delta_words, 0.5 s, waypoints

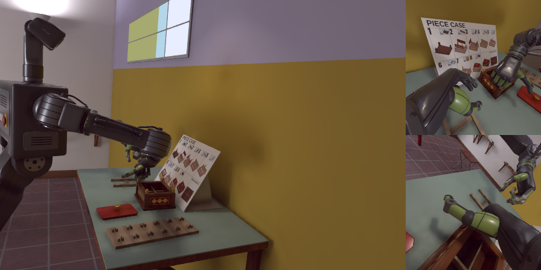R -244 472 1371, 0 100 3, -69 -2 73, 0, tips 105 45 65, 20 35 69, 7 35 69, -10 40 66, -22 39 60. L -309 397 1521, 11 70 -70, -99 3 -13, 34, tips 15 -22 125, 23 -71 126, 6 -71 126, -10 -40 66, -22 -39 60. Base. Camera 535, 1 15 99, 100 -10 0

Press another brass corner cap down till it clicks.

R right 1 down 21 near 4 tipnear 1 open 1t501499500i500503506m497503504r500500500l500500499 L right 1 down 1 away 1 tipaway 0 open 1t500501500i500500500m500500500r500500500l500500500 B500500500
